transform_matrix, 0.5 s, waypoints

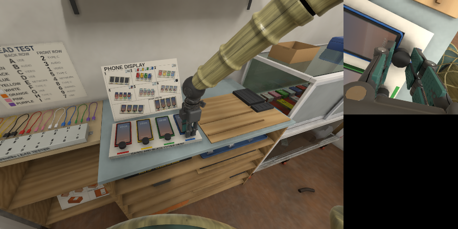R 591 -79 903, 0 0 -100, -93 -37 0, 30. Base. Camera 135 0 1390, 76 0 -65, 1 -100 0
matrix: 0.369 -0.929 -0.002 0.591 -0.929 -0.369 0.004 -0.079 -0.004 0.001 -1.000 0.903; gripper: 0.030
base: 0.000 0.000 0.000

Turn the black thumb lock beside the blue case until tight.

matrix: 0.323 -0.947 -0.002 0.591 -0.947 -0.323 -0.001 -0.079 0.000 0.002 -1.000 0.904; gripper: 0.046
